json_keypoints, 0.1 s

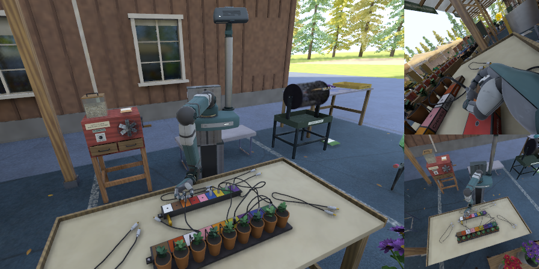R 528 -190 65, 96 20 -21, 20 -98 -1, 2, tips 18 35 105, 21 57 108, 7 45 62. Base. Camera 1317 -181 712, -93 10 -37, 13 99 -5
{"arm": {"points": [413.5, -213.8, 89.6, 526.3, -179.8, 64.6, 530.6, -201.0, 64.4], "thumb": [17.9, 34.8, 105.5], "index": [20.5, 57.2, 107.8], "middle": [6.6, 45.5, 62.5]}, "base": [0.0, 0.0, 0.000]}

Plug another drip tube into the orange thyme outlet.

{"arm": {"points": [412.2, -214.3, 88.2, 525.1, -180.7, 63.0, 529.1, -200.3, 62.9], "thumb": [19.4, 43.0, 101.5], "index": [20.4, 48.3, 102.7], "middle": [6.6, 45.5, 62.6]}}
